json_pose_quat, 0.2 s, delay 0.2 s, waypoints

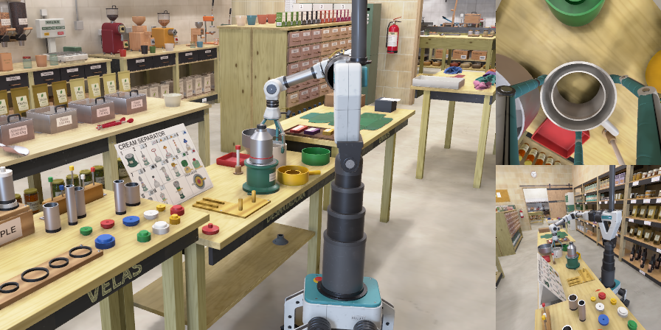R 333 -591 85, 0 0 -100, 24 97 0, 132, tips 0 -73 199, 63 36 200, -62 36 200. Base. Camera 128 1944 773, 12 -95 -29, -99 -13 0
{"arm": {"position": [0.333, -0.591, 0.085], "rotation": [0.000, -0.121, -0.993, -0.001], "gripper": 0.132, "thumb": [0.000, -0.073, 0.199], "index": [0.063, 0.036, 0.200], "middle": [-0.062, 0.036, 0.200]}, "base": [0.000, 0.000, 0.000]}

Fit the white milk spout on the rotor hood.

{"arm": {"position": [0.333, -0.590, 0.086], "gripper": 0.117, "thumb": [0.000, -0.055, 0.200], "index": [0.040, 0.023, 0.201], "middle": [-0.038, 0.021, 0.201]}, "base": [0.000, -0.001, 0.000]}
